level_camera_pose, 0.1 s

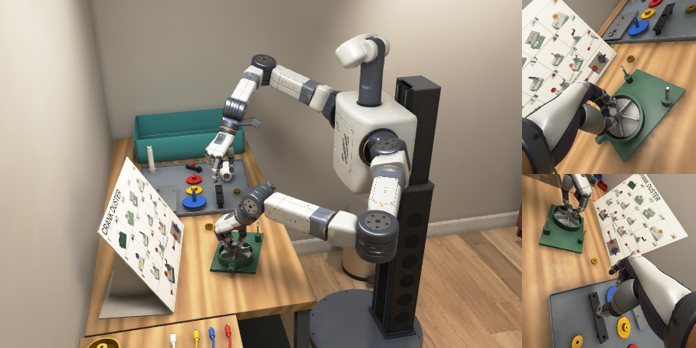R -146 787 1549, 1 100 0, -57 1 -82, 49, tips 15 3 125, 15 90 126, 6 44 74, -10 40 66, -22 39 60. L -99 862 1243, 5 99 9, 88 0 -47, 9, tips 14 -33 124, 24 -62 126, 6 -52 124, -10 -43 56, -22 -42 51. Base. Camera 926, -1 45 89, 100 2 0
R463697637501600500443501418049t500500500i500500500m500500500r500500500l500500500 L475715561505599509588500453009t500500500i500500500m500500500r500500500l500500500 B500500500

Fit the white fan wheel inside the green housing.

R454699644502600498433500426037t500509500i500490500 L474707562505599509588500453039t500517500i499485499m500476501r500502505l500501504
